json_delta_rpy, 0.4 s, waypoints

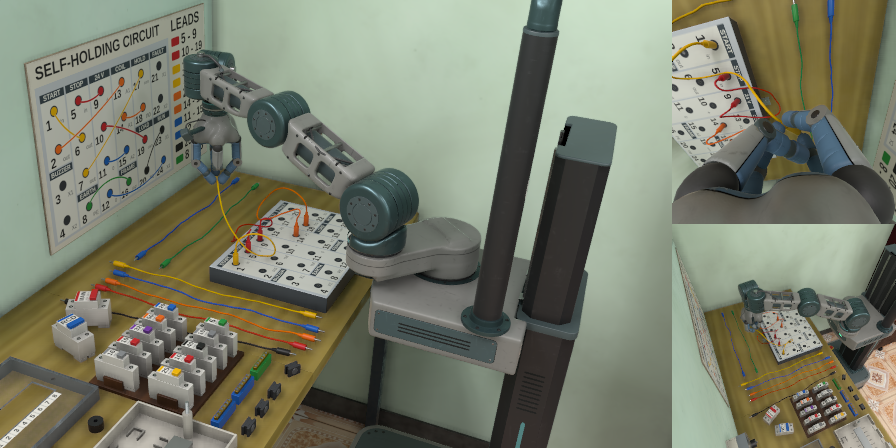R 622 -72 135, 0 0 -100, 55 -83 0, 0, tips 0 28 121, 9 0 156, 0 41 158, -11 0 157. Base. Camera -162 1314 870, 29 -83 -47, -93 -36 6

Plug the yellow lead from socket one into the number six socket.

{"arm": {"position": {"x": -5.9, "y": -8.3, "z": 5.4}, "rotation": {"roll": 0.0, "pitch": 0.0, "yaw": -3.5}, "thumb": {"thumb_x": 0.0, "thumb_y": 0.3, "thumb_z": -0.4}, "index": {"index_x": -13.9, "index_y": 0.0, "index_z": -7.7}, "middle": {"middle_x": 0.0, "middle_y": 0.1, "middle_z": 0.4}, "ring": {"ring_x": 12.5, "ring_y": 0.0, "ring_z": -6.8}}}
